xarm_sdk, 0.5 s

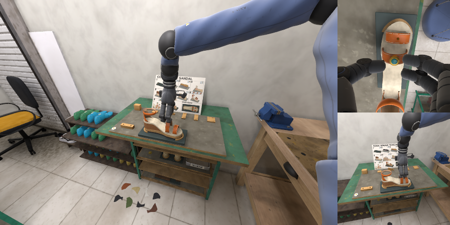R 660 -104 137, 2 1 -100, -90 43 -2, 29, tips 0 -26 158, 15 25 160, -15 25 160. Base. Head -9 30. Camera 144 -19 473, 86 -14 -50, -16 -99 0
arm.set_servo_cartesian([660.2, -103.6, 136.9, -179.1, 1.2, -115.5])
arm.set_gripper_position(160)
arm.move_thumb(0.0, -26.3, 158.2)
arm.move_index(15.2, 24.7, 159.9)
arm.move_middle(-15.2, 25.1, 160.2)
base.move(0.0, 0.0, 0.0)
head.move(-9.4, 29.7)

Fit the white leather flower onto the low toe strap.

arm.set_servo_cartesian([665.9, -85.2, 165.5, -174.6, 5.3, -114.6])
arm.set_gripper_position(170)
arm.move_thumb(0.0, -27.3, 158.2)
arm.move_index(15.2, 24.9, 159.7)
arm.move_middle(-15.2, 25.1, 159.9)
base.move(0.0, 0.1, 0.0)
head.move(-9.3, 29.8)
